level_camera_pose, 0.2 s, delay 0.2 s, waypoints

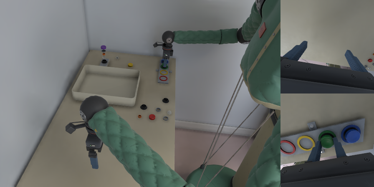R 220 961 1446, 0 100 0, 12 0 99, 35. L -114 727 516, 0 100 0, 12 0 99, 110. Base. Camera 1803, 3 65 76, 100 -4 0
R555740612500600500512500599035 L471682379500600500512500599110 B500500500

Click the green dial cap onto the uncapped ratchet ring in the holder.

R555742611500600500512500599021 L472682379500600500512500599110
